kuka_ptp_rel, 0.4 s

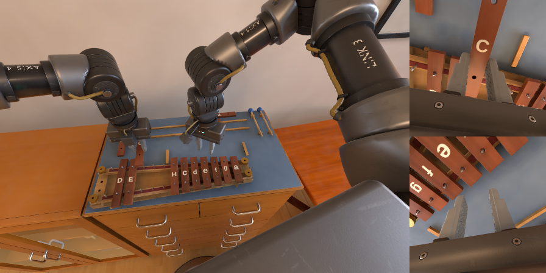R joints 114 20 -126 119 -56 8 -129, 456 -173 1037, 0 0 -100, 73 68 0, 31. L joints 103 3 -109 88 -70 10 -20, 539 33 1042, 6 -2 -100, -26 -97 0, 23. Torso joints 830. Base. Camera 122 -31 1522, 60 -25 -76, -39 -92 0

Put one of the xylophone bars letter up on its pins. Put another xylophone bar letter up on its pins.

R: PTP_REL {A1 -5.18, A2 1.22, A3 1.86, A4 -25.33, A5 -5.76, A6 8.34, A7 12.18}
L: PTP_REL {A1 3.62, A2 12.08, A3 -3.47, A4 21.14, A5 2.75, A6 -2.65, A7 6.91}
L: GRIP(0.0)
